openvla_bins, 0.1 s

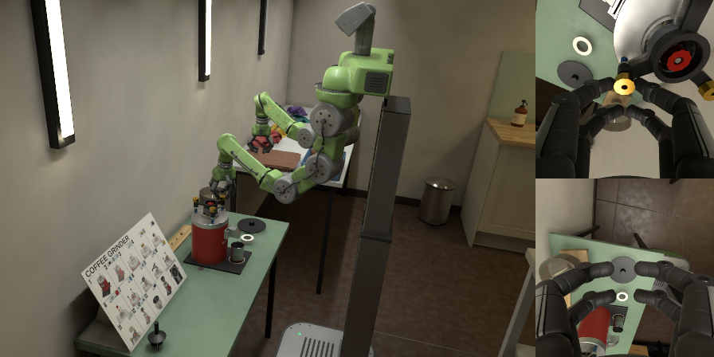R -37 -127 2201, -6 92 40, 100 8 -2, 20, tips 19 -18 131, 18 18 130, -18 18 130, -18 -18 130. L -193 63 1876, -15 77 62, -94 8 -33, 20, tips 19 17 147, 18 -19 147, -18 -8 144, -18 10 144. Base. Camera 1811, 7 -92 -40

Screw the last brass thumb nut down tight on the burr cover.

128 128 128 128 128 128 41 128 128 128 128 128 128 128 128 128 128 128 128 131 128 127 125 169 145 9 128 127 128 128 130 127 128 130 128 128 126 128 128 128 128
